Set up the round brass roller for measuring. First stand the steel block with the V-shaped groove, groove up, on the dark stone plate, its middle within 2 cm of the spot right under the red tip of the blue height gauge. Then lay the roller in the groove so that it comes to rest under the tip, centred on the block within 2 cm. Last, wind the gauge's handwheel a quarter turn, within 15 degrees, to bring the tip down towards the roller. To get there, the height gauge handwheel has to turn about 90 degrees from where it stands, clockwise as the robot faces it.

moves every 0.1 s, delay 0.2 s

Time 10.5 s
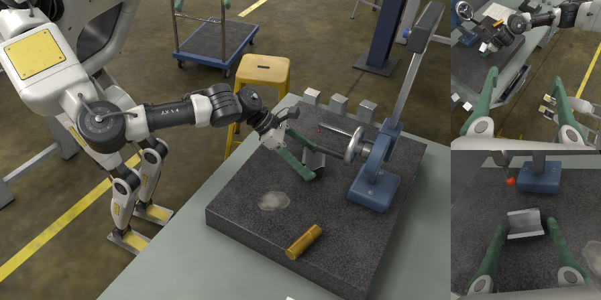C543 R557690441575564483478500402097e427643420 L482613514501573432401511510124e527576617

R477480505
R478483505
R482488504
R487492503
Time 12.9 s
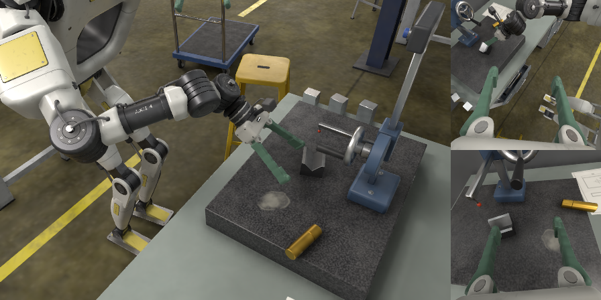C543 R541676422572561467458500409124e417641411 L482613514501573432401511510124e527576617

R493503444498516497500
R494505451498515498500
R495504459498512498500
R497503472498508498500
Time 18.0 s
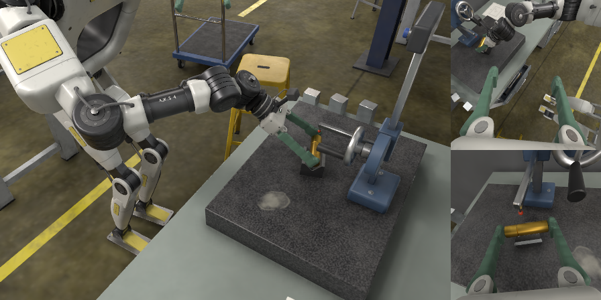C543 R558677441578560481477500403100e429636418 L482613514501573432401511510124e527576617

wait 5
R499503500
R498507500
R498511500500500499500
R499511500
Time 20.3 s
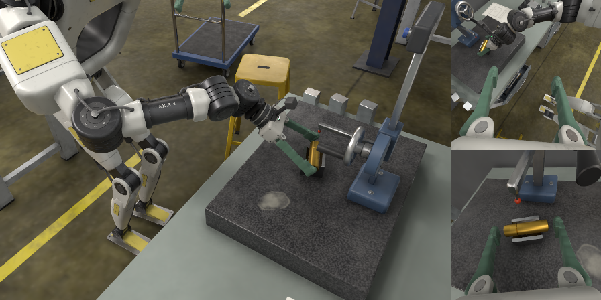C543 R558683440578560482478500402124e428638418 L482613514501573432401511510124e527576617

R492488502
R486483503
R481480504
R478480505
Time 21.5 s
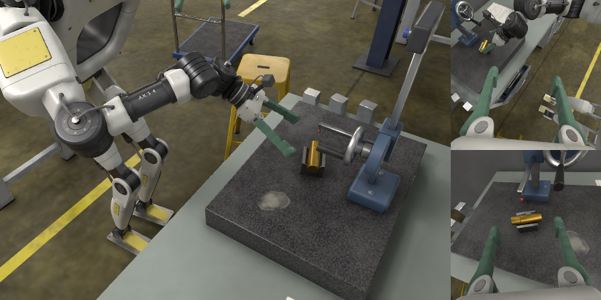C543 R543669444578560482478500402124e421637412 L482613514501573432401511510124e527576617

hold
R501500501
hold
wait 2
R499497496500502500460
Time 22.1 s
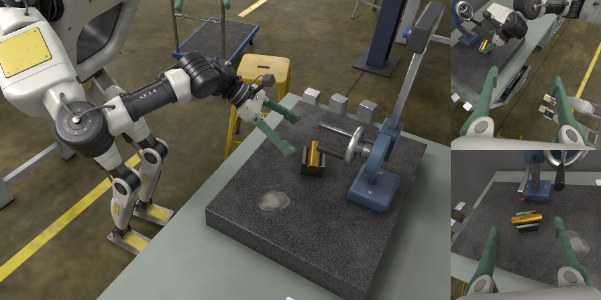C543 R544669444578560482478500402124e422637412 L482613514501573432401511510124e527576617

R499493491500504500460
R499487484501507501460
R500482477501510502500e512495506
R505477470501513502460
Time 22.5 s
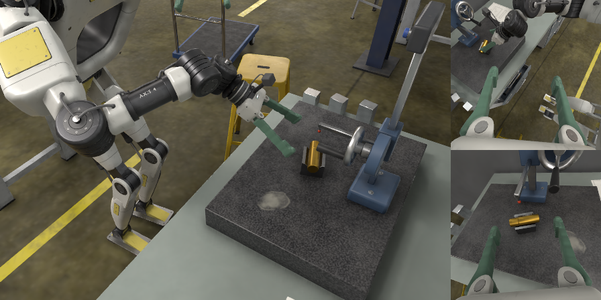C543 R543666440577560478472500404115e423636412 L482613514501573432401511510124e527576617

R510474467501515503460
R516477468501514503460
R522485473500512502469
R524495477500509502500
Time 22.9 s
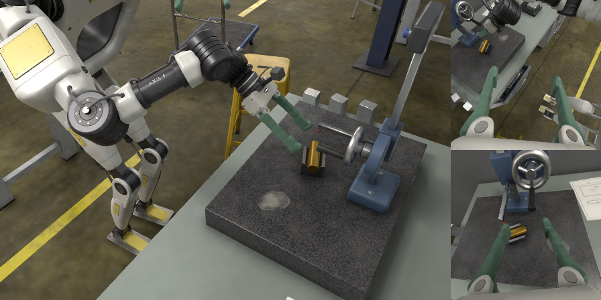C543 R547656427569563465454501411059e432630417 L482613514501573432401512510124e527576617

R523502481500506501500
R519508486
R514510491
R508508495
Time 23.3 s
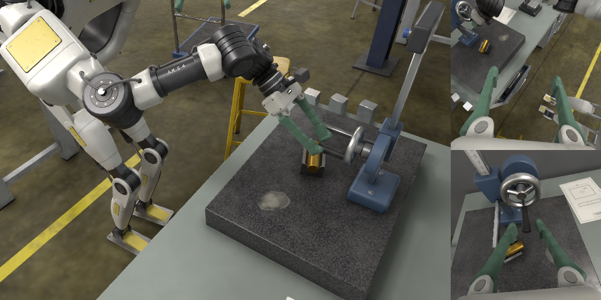C543 R556656419564565459446500416043e438624421 L482613514501573432401511510124e527576617

R505505497500500499460
R503503499500500499460
R501501499500500500460
hold
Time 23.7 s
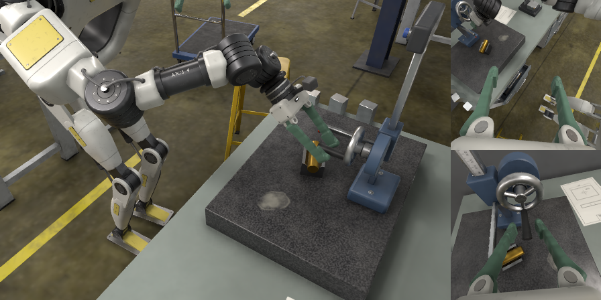C543 R559659417565564459446501416043e439624421 L482613514501573432401511510124e527576617

R500500500500500500468
hold
hold
hold
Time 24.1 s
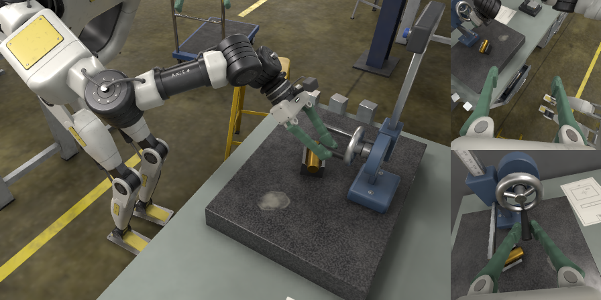C543 R560659417565564459446500416018e439623421 L482613514501573432401511510124e527576617

hold
R501500502503500498500
R502501503507500495500
R503500505511500492500
R504500506514500491500
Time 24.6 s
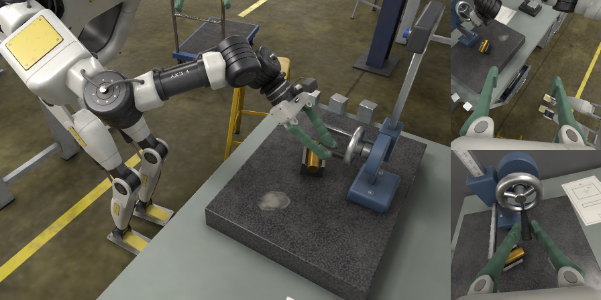C543 R560659418567564462446507416018e437625420 L482613514501573432401511510124e527576617

R504500507516500490500
R505499507517500489500
R504499507516500489500
R504498507516500490500
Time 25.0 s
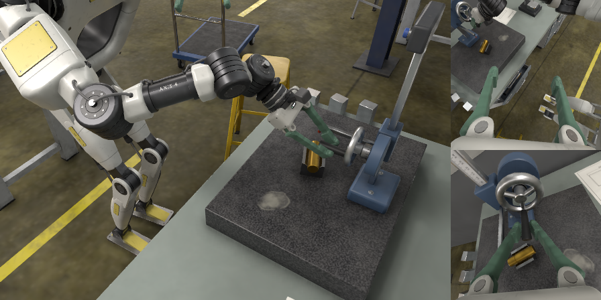C543 R562659420576560476449533421018e431631417 L482613514501573432401511510124e527576617

R504498506516500490500
R504497506516500490500
R504497506516500490500
R504497506517500489500
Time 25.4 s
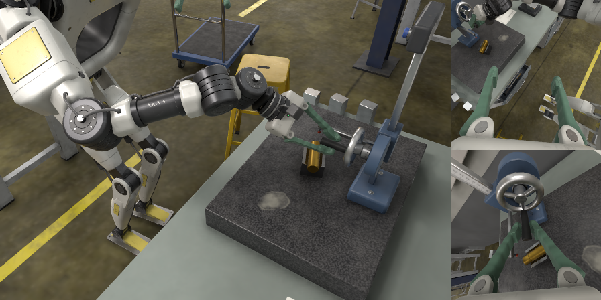C543 R563658422584553488455555430018e426636415 L482613514501573432401511510124e527576617

R503496505517500489500
R503496505516500490500
R503496505516500490500
R503495504516500490500
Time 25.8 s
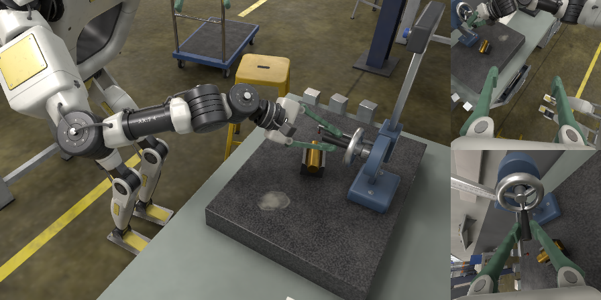C543 R565656425592539502468580449018e419645415 L482613514501573432401511510124e527576617

R502495504516500490500
R502495504517500490500
R502495503517500490500
R502495503516500490500
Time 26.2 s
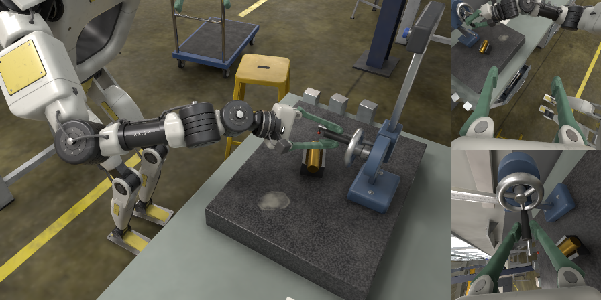C543 R565653426597522509481594470018e416653418 L482613514501573432401511510124e527576617

R501495502515500491500
R501495502514500491500
R501496502512500493500
R501498502509500495500
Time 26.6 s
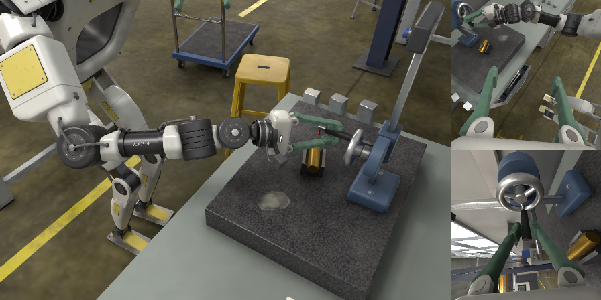C543 R566650427599505513496600492018e414659423 L482613514501573432401511510124e527576617

R501499501
hold
hold
R501501501501500500520
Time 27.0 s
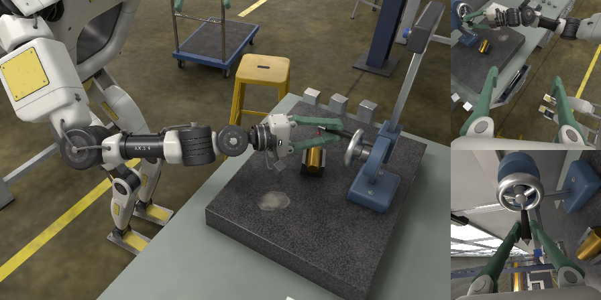C543 R566649427599499513501600500018e414662425 L482613514501573432401511510124e527576617

hold
R501501501500500501500
hold
hold
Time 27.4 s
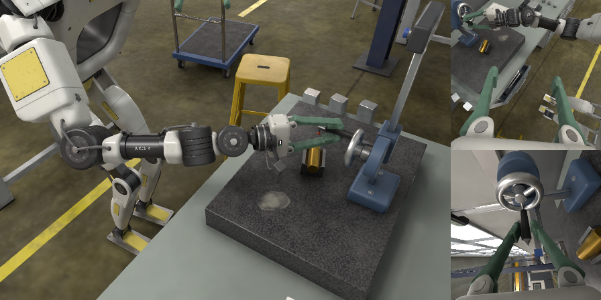C543 R566650427599499513500600500033e414662426 L482613514501573432401511510124e527576617

hold
R497500500
R494500500
R487500499500500500526
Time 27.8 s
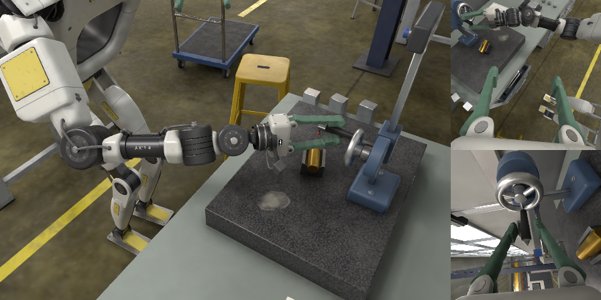C543 R566649427599500513500600500038e414662425 L482613514501573432401511510124e527576617

R478499499
R469498501500500500540
R461496505500500500540
R459494508500500500529
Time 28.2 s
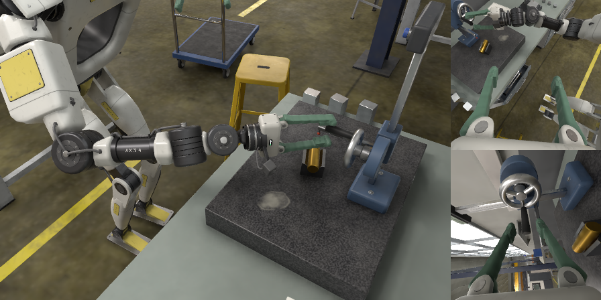C543 R557649427599500513500600500061e405665423 L482613514501573432401511510124e527576617

R463493510
R471494509e474508499
R481496507
R490498505
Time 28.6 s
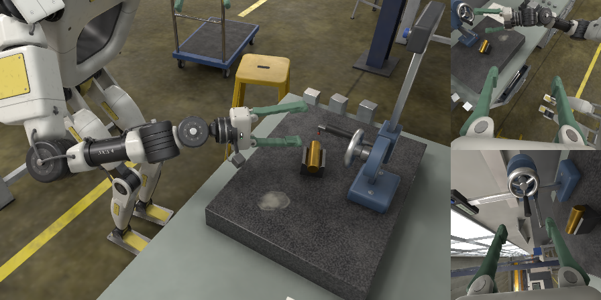C543 R541646430599500512500600500090e391669421 L482613514501573432401511510124e527576617

hold
R499500500
hold
hold
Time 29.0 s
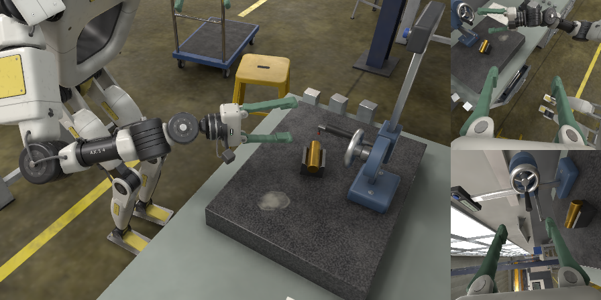C543 R538646432599500512500600500090e388670421 L482613514501573432401511510124e527576617

hold
hold
hold
hold
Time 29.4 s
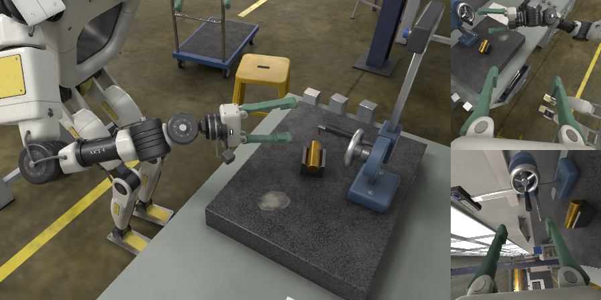C543 R538646431599500513500600500090e388670421 L482613514501573432401511510124e527576617

hold
hold
hold
hold
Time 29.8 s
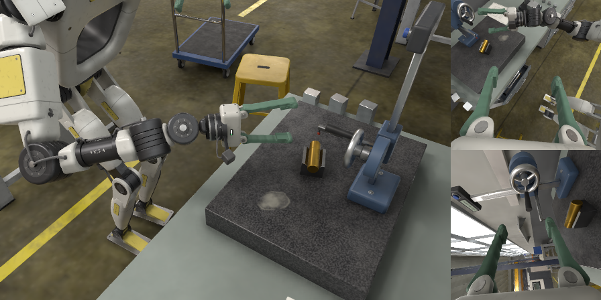C543 R538646431599500513500600500090e388670421 L482613514501573432401511510124e527576617

done
